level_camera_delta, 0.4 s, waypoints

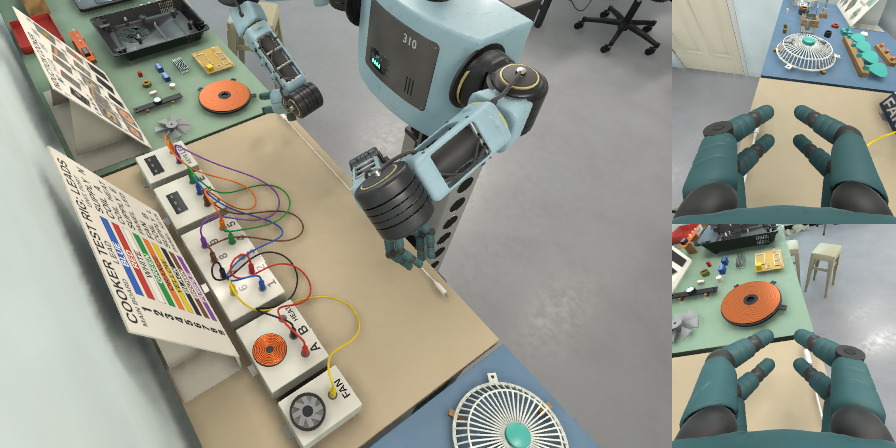R -143 813 1047, -43 56 71, 88 9 47, 20, tips 19 -18 131, 19 18 131, -19 18 131, -19 -19 131. L 208 799 516, 50 52 -70, -78 -8 -62, 20, tips 19 18 131, 19 -18 131, -19 -19 131, -19 19 131. Base. Camera 912, 3 80 60, 100 -4 0

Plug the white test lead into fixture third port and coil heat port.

R534545519514487496499t500500500i500500500m500500500r500500500 L555556512495511485501t500501500i500500500m500499500r500501500 B500500500
